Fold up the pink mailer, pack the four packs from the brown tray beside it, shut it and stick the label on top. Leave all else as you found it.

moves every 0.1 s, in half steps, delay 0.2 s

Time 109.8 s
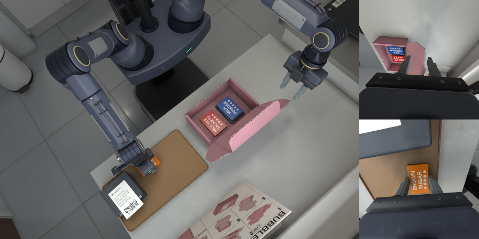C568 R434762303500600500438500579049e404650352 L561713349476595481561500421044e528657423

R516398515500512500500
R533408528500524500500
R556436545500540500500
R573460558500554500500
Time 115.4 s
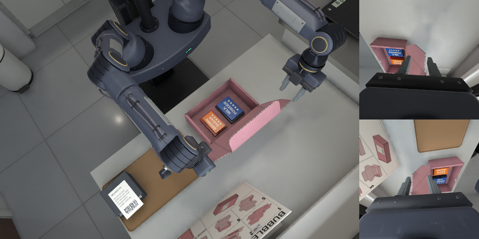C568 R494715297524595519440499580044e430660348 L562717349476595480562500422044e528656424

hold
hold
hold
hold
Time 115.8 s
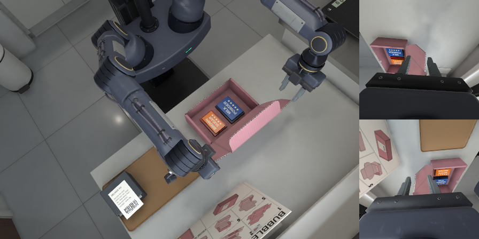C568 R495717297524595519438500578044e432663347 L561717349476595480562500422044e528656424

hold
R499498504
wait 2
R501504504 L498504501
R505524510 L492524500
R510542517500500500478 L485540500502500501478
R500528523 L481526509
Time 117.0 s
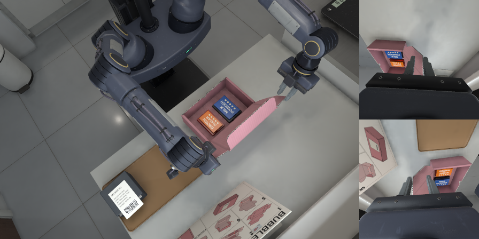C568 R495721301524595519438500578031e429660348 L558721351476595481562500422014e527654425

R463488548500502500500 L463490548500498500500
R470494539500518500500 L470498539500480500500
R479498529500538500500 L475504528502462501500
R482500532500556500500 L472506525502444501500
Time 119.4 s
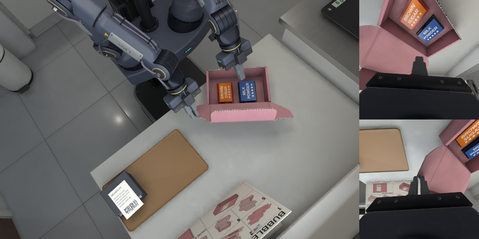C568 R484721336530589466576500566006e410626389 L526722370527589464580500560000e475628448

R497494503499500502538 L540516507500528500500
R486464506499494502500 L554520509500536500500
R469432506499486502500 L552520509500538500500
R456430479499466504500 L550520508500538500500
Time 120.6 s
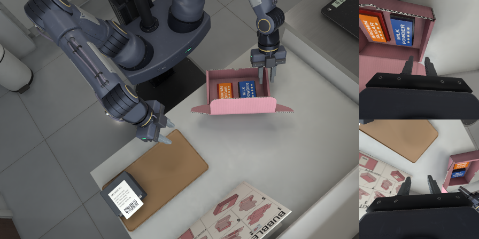C568 R465703313538592493511503599044e397630380 L550737372502590456600500503030e517633450

R492496491
R498498501498498499500
L499498502
hold
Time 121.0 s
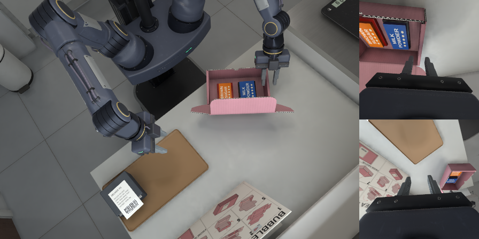C568 R461702307536593499495503600044e399633374 L552740372499590456600500497030e522636449

hold
L499542502500500500497
L501582502
L501598502
L501576502498498499500
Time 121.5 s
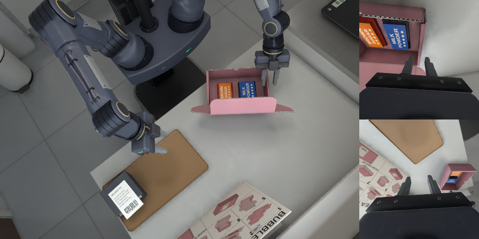C568 R461702307537593499494504600044e399633374 L552743372499590456600500497030e523637448

L497544503
L499518504498500499473
hold
hold
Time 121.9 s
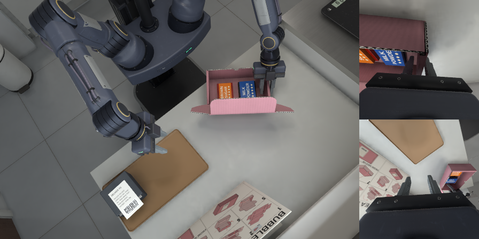C568 R461702307537593499494504600044e399633374 L553759372499590456600500498027e531645442

hold
L498500501
L494500500500494500500
L490500499500488500500
L480500496500478500500
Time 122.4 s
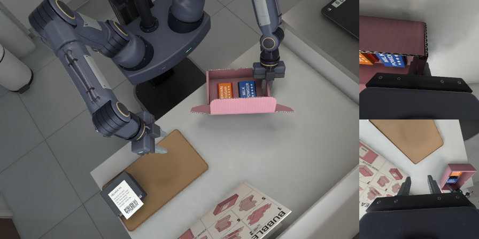C568 R461702307537593499494504600044e399633374 L553760372499589455600500498009e532645443

L470500496502470501500
L460500495502462501500
L454500495499458502500
L450500494502456501500
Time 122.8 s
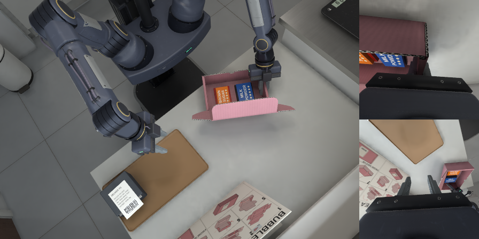C568 R461702307537593499494504600044e399633374 L549760372505589456599500512009e526643439

L448500491502458501500
L446502491502460501500
L450502494502464501500
L456502495502468501500
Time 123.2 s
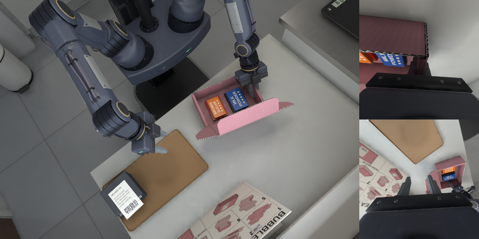C568 R461702307537593499494504600044e399633374 L540759370518589459592500540009e508640430

L464500496502474501500
L478500498499486502500
L492500500499496502517
hold
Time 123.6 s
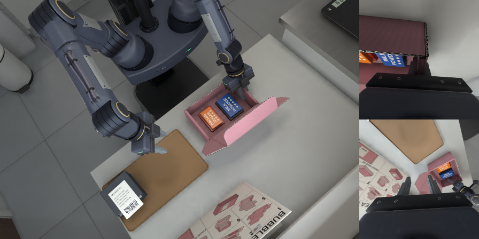C568 R461702307537593499494503600044e399633374 L531759368527589464580500560009e486642422

hold
hold
hold
hold
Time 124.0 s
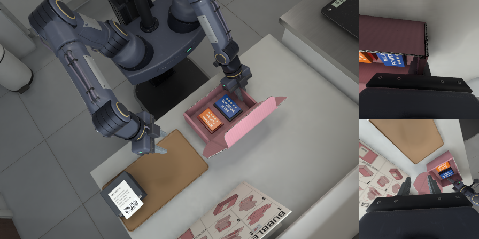C568 R461702307537593499494503600044e399633374 L530759368528589465579500562009e484642422

hold
L501488502
L501472502
L499438502e449482525
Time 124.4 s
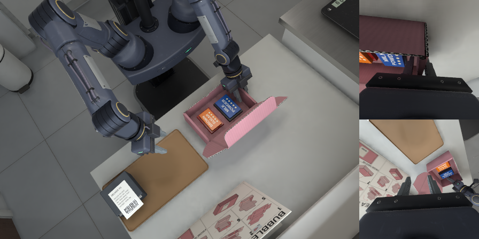C568 R461702307537593499494503600044e399633374 L530760368527590465579500562026e484642422

L501406502500504500500
L512390501502522499500
R505500504500498500508 L530394503504540499500
R528504498499488502500 L544414505506558500500
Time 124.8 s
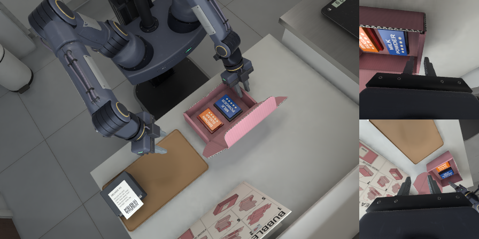C568 R461702307537593499494503600044e399633374 L530745368526590464580500560026e476638427

R548510491499474504500 L551432504507568498500
R560516486499468504500 L553440505507572498500
R560516486499466502500 L553442505507574498526e582498532
R560514486499468502500 L550446500505572497500e570510510
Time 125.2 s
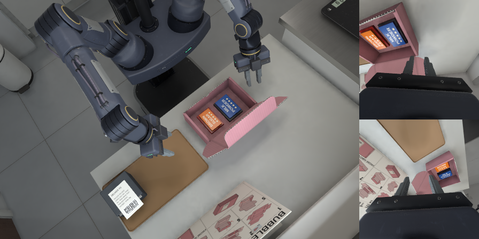C568 R467703306535594503482503598052e403635370 L539728368511591460598497521026e489630440

R560514486499466504500 L551450490505574497500
R560514486499466504500 L549462468507572498500
R558516488499468504500 L549472452507572498500
R553520488499472502500 L546480440507570498500
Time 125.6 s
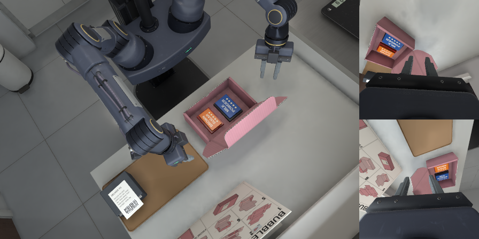C568 R480707302531594511460503591052e414643360 L550718367493593464595496470039e505631444

R546524492499476502500 L544484440505564497500
R536526498499482502500 L533498443505554497500
R526530503500490500500 L521518456502540499500
R513524506 L508522471502524501500
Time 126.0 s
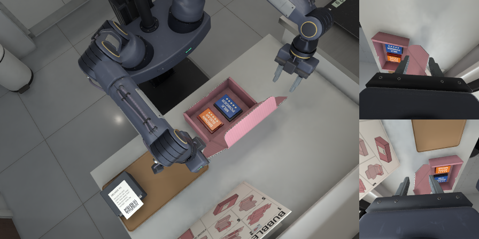C568 R491711300527595516443502582052e425652353 L559714355479595476571497429052e519644430

R503512505 L501510488
hold
hold
hold
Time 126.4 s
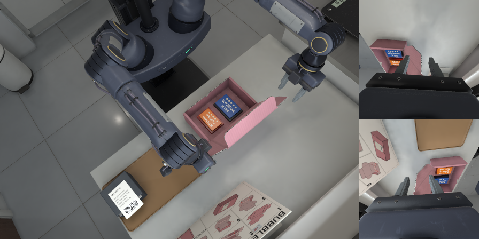C568 R493716300526595517440502580052e428655351 L561718350476595481559499420052e525656422

R499504502 L498504501
R502532509501498502500 L487530502
R503556518503496503492 L479552502502500501492
R501546517 L480542505
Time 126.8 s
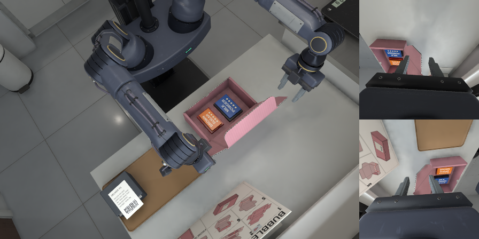C568 R493716300526595517440502580052e428655351 L561718350476595480560498420052e525656422

R496512513500500500470 L487512509502500501470
R489490518 L487488517e488484505
R483484524500500500468 L482482526500498500460e482474511
R479484529 L476480533500498500462
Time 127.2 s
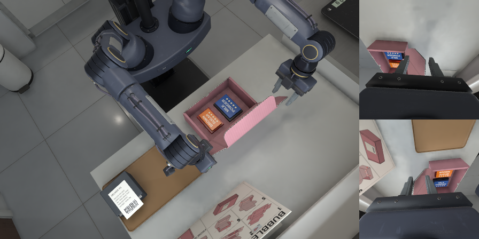C568 R493723303525595519439500580025e428656351 L557725351475595482560500420045e523655422

R476488533500498500500 L472482538500498500500
R475492535 L467486541
R476498533 L469494537500498500500
R483500524 L478494525
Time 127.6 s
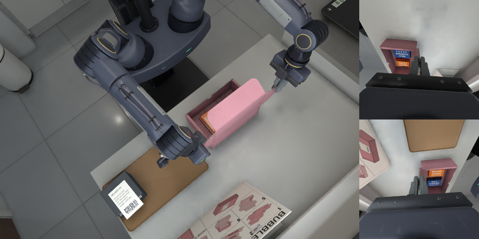C568 R489720309524595519439500579002e423650354 L553721357476595481561500420003e519647427

hold
R501498504 L498496501
R501498504499498502500
hold
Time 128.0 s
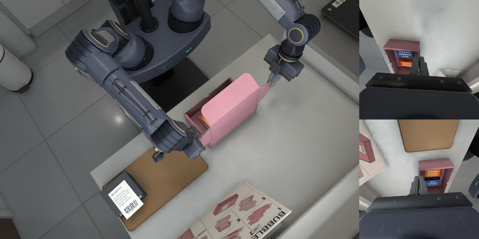C568 R486720312525595519439500579002e419646357 L549721361476595482561500421002e516642432

hold
R495500511499518502500 L491498508498478501500
R490502520499540502500 L482500518498458501500
R484502533500558500500 L470498525498440499500
R482502541500568500500 L463498527499430502500e444462534
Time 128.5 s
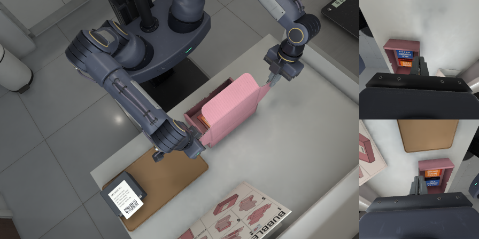C568 R486720312525595518442500581002e418645358 L549721362477595480565500424002e516641433

R485504546501572502500 L460500524501428502500
R489504547501574502500 L458500521501426502500
R492504548500572500500 L458502517500428500500
R495506546498572499500 L456502514498426499500
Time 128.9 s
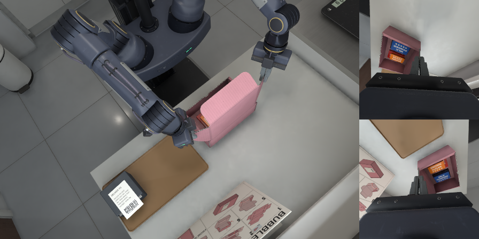C568 R483720319531595504484501599002e412636368 L543721367488595471592499461002e505633441

R497508547499568498500 L455504512496430499500e415488505
R500508544497564495500 L458506509494436498500e413496498
R502510542496562493500 L460508507492438498500e410502493
R503512538495558490500 L463510506488442499500e411508491
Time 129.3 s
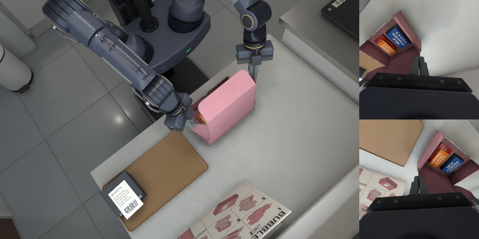C568 R482721328531594486534502594002e409630380 L535721370506594466599498511002e490628445

R503512534495550490500 L467510505488450499500
R502510530495540490500 L474508505488458499500
R501506519497524495500 L484506504494476500500
R500504508501510498500
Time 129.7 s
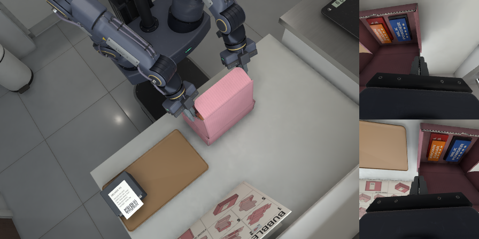C568 R483722335530590469569502572002e410626389 L528723371523590463587498550002e472629444

hold
L499500502502498501500
hold
hold
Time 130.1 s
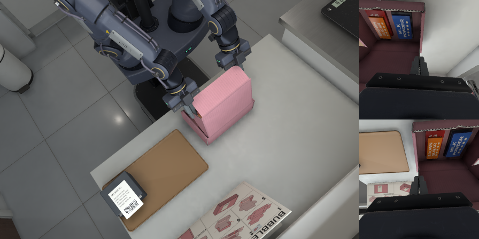C568 R483723337530589465576500565002e412625392 L526723371527589463581500558002e467630444

R499502502501500502510
hold
hold
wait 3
R498494499502504501500
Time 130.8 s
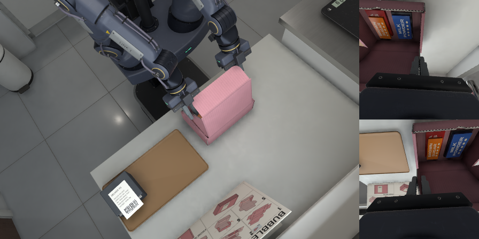C568 R483724337529589465576500565012e412625392 L526723371527589463581500558002e467630444

R481476494510514501500
R462458487520528502500
R455460475531542501500
R461474462539552503540
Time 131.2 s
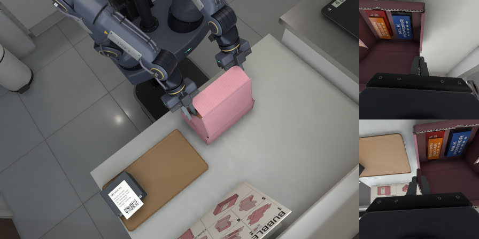C568 R480721336526591467580498560012e411625392 L526723371527589463581499559002e467631444

R479482458543556504540e545512473
R498478464543558504540e561516470
R515474475541556503540e564520466
R523476478539554501540
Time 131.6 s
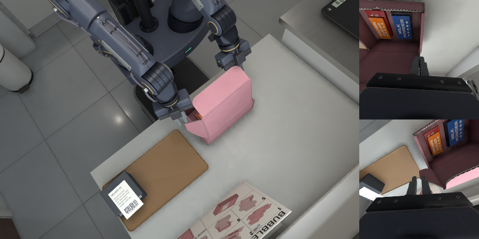C568 R474715329516598486596488525012e412627388 L526723371527589463581499559002e467631444

R530504482535546502538
R536530490527538501500
R555540518516522501500
R568532545
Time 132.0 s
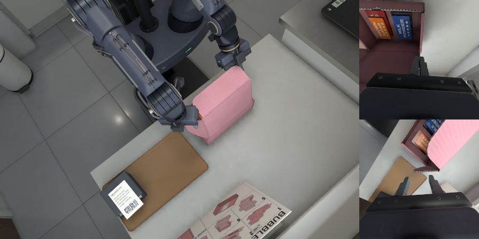C568 R479714324513599507598488486055e424632380 L526723371527589463581499559002e466631444

R557520554
R544520558 L490502497500504500500
R525526559 L480512498490506493500
R508532559505492497500 L470520504479506486505
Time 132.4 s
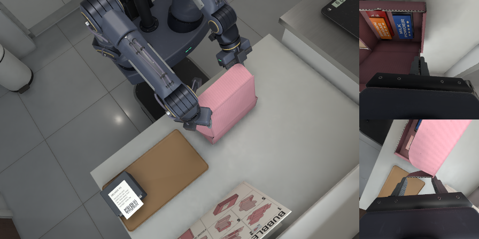C568 R488718328513599508597490476064e432635379 L527724373529588462579500561004e466630444

R505530549 L466512501478508498500
R508520538 L470496489482514518514
R510516530 L475490485484516527500
R502512515 L487494496486512527500
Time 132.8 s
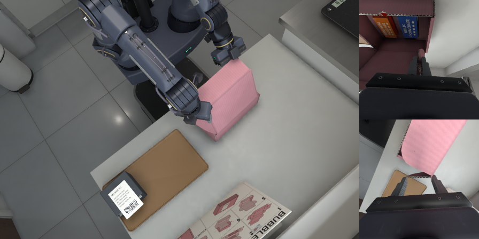C568 R488721334513599509596489476064e431633382 L523726374533579449581505559016e468628450

R496512513 L485498500485510525500
R496514513 L488498499485508525500
R494514513 L492500500486508521500
R494516513 L495500503489510516503
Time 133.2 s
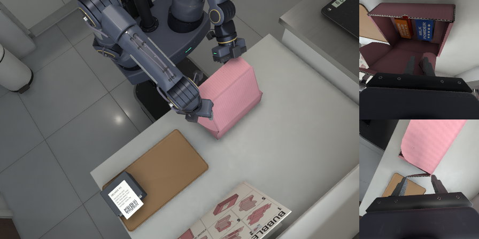C568 R489722336514598510597488477064e431633382 L520726372515577438582525551023e491624459

R494518513 L496500505490510514500
R494520513 L499500504490510512500
R494520513 L496502505490510512500
R492522514 L496500505490510512500
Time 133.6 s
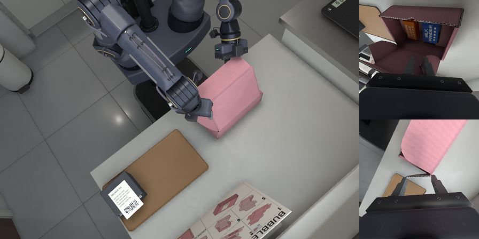C568 R489722337515598510597488477064e430633382 L519726373502573432582538543022e510627467

R492524514 L496502505492510512500e559528525
R492526514 L494500505491510510500
R489530516 L493504504490512514500
R486536519 L493510509487514517500e578554531
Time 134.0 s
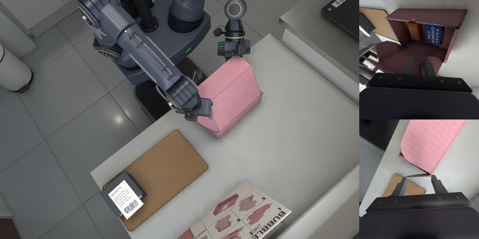C568 R488722337515598510597488477064e430632382 L519727374492569428581547535026e524632473

R486542521 L493512509486516521500e578560531
R483548522 L495510509486516521500
R481558524 L495516511486516521500
R478572527502494507506 L490528512490514520500
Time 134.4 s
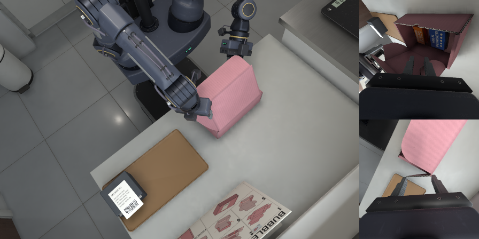C568 R488722337516598509596486477065e429632382 L517729375477560424577559523026e539642479

R490548514500498500510 L490536514495510517500
R492532506 L490536512503504511500
R496528499495488494500 L498522522509502505490
R506518493488466484500 L514484546517500499500
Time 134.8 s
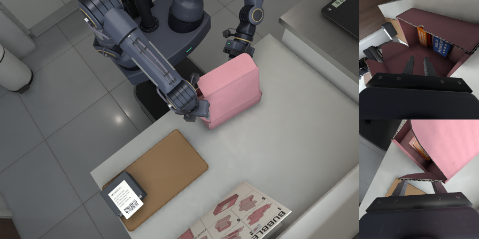C568 R486734341514598511597489479061e431633381 L516735378463552423570570513026e550653482

R513508491484450477500 L521456558528498496500
R512504489482450474500 L510452546539496495500
R513504489484452477500 L502458528550496494500
R513504491484454477500 L495464517553496490500
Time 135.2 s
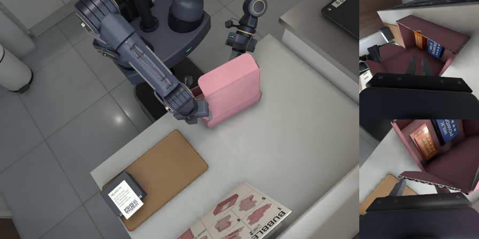C568 R487737339522597507597477504072e428634378 L519731386464563431571567524016e538641482

R514504494484452477500 L492464514556494487500
R512502493484454477500 L478464510555492483500
R510502495485458479500 L458462500551492473500
R507502496489466482500 L435462487544492463500
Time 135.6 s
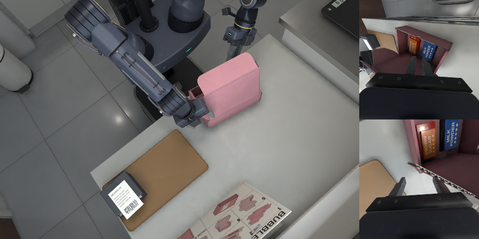C568 R490738337536593506585464539072e422635373 L518724390471586458573548548016e520630479

R505500497495482490500 L417470476527492458500
L409480470508494457500
R499498502498498499500 L404490464492494456500
L411498464480496461500
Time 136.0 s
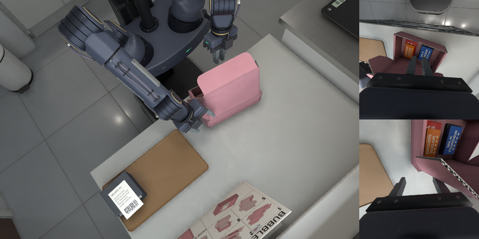C568 R492738336544590508572460556072e418637368 L504717387497598481578514561016e514627471

L420502467476498466500
L440502477480498476500e462498466
L470500489489498488500
L492500498
